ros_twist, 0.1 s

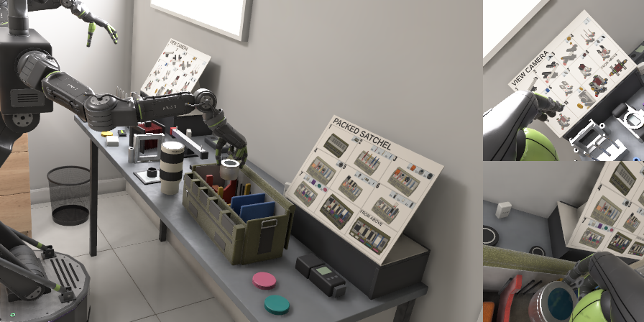R 515 -647 201, -1 3 -100, 85 -53 -2, 36, tips 15 12 124, 15 81 126, 6 45 63, -10 42 55, -22 42 51. L 420 353 372, 17 -2 -99, -97 17 -17, 96, tips 15 12 123, 21 -106 124, 4 -106 125, -13 -107 122, -28 -104 102. Base. Camera -289 -1872 814, 53 76 -38, 84 -52 12

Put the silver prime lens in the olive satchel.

right_twist: {linear: {x: -0.001, y: 0.009, z: -0.179}, angular: {x: 0.01, y: 0.03, z: -0.09}}
right_gripper: {position: 0.021}
right_thumb: {thumb_x: 0.000, thumb_y: 0.000, thumb_z: 0.000}
right_index: {index_x: 0.000, index_y: 0.000, index_z: 0.000}
right_middle: {middle_x: 0.000, middle_y: 0.000, middle_z: 0.000}
right_ring: {ring_x: 0.000, ring_y: 0.000, ring_z: 0.000}
right_little: {little_x: 0.000, little_y: 0.000, little_z: 0.000}
left_twist: {linear: {x: 0.000, y: 0.000, z: 0.000}, angular: {x: 0.00, y: 0.00, z: 0.00}}
left_gripper: {position: 0.096}
left_thumb: {thumb_x: 0.000, thumb_y: 0.000, thumb_z: 0.000}
left_index: {index_x: 0.000, index_y: 0.000, index_z: 0.000}
left_middle: {middle_x: 0.000, middle_y: 0.000, middle_z: 0.000}
left_ring: {ring_x: 0.000, ring_y: 0.000, ring_z: 0.000}
left_little: {little_x: 0.000, little_y: 0.000, little_z: 0.000}
cmd_vel: {linear: {x: 0.000, y: 0.000}, angular: {z: 0.00}}
